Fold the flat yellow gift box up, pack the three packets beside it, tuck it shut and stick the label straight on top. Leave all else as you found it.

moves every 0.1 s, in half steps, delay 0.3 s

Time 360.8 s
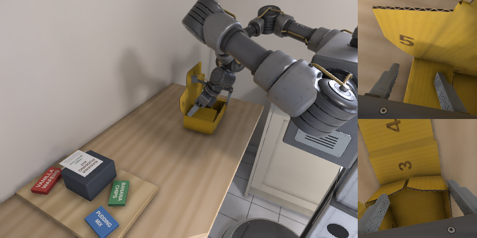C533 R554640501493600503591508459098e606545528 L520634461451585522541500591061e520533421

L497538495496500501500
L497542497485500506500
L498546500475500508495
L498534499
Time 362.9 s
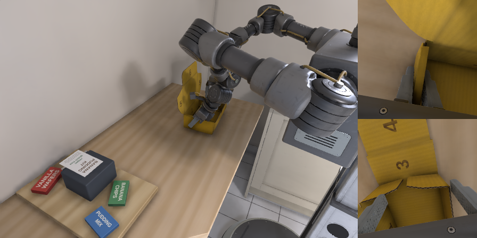C533 R554639502495600503591506459106e606544528 L519649461452585522541499591013e519545423

L498508499
L498508499
hold
L498508500
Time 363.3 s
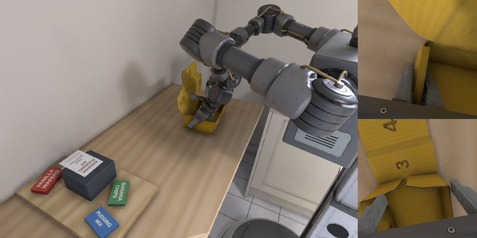C533 R555639502495600503591506459106e606544528 L519650460452585522540499592016e519545424

hold
hold
L498514500500500502507
L500520500
L500528500
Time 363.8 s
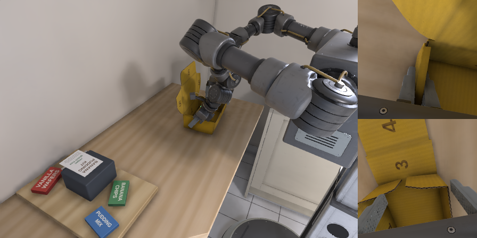C533 R555639502495600503591506459106e606544528 L519650460452585521540500592009e519545424

L500534500
L500538500
L498540500e502544510
hold
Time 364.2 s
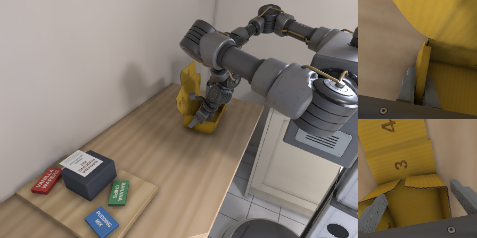C533 R555639501495600503591506459106e606544528 L519650460453586520539500592010e518546423

L496536501
hold
hold
L494536501505502511511
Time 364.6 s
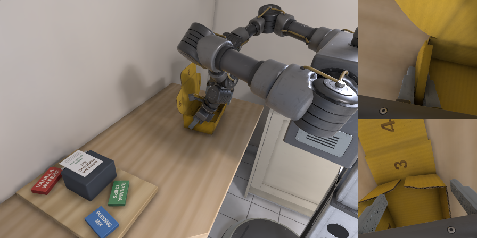C533 R555639501495600503591506459106e606544528 L520651460455587519539500592009e516548422

L494538501
hold
hold
L492534500
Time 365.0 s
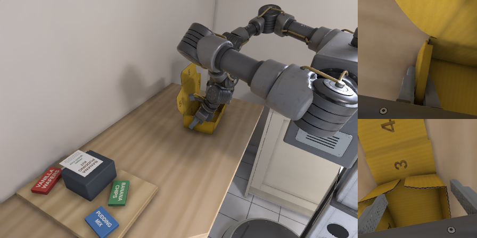C533 R555639501495600503591506459106e606544528 L520652460456587520540500592019e516548422

hold
hold
hold
L489522499
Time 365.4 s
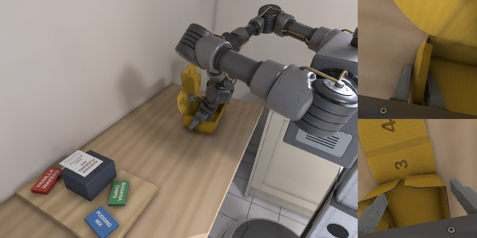C533 R555639501495600503591506459106e606544528 L520652460458588520540499591020e515548421

L489510499
R499496502 L491502498
R500488500 L491494498
R500476500 L494490500
